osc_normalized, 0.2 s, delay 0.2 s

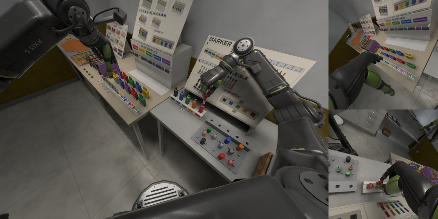R 451 -307 164, 0 0 -100, -9 100 0, 0, tips 16 35 124, 16 56 125, 6 45 63, -10 43 56, -22 42 51. L 555 98 300, 0 0 -100, -100 0 0, 96, tips 15 12 123, 21 -106 124, 4 -106 125, -13 -107 122, -28 -104 102. Base. Camera 99 -18 523, 64 -14 -75, -21 -98 0

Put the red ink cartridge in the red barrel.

[0.002, 0.000, -0.133, 0.000, 0.000, 0.000, 0.99, 0.000, 0.000, 0.000, 0.000, 0.000, 0.000, 0.000, 0.000, 0.000, 0.000, 0.000, 0.000, 0.000, 0.000, 0.000, 0.000, 0.000, 0.000, 0.000, 0.000, 0.000, -1.00, 0.000, 0.000, 0.000, 0.000, 0.000, 0.000, 0.000, 0.000, 0.000, 0.000, 0.000, 0.000, 0.000, 0.000, 0.000, 0.000, 0.000, 0.000]
